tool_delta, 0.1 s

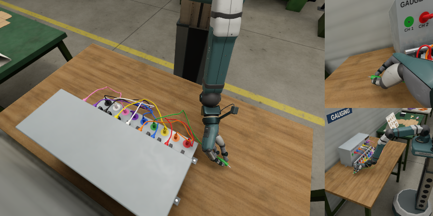R 216 581 152, 56 56 -61, -74 0 -68, 1, tips 16 35 125, 16 58 126, 7 44 66. Camera 1447, -1 83 55, 100 1 0

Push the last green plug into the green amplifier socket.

R518497474500502504499t501509497i501491497m500501498
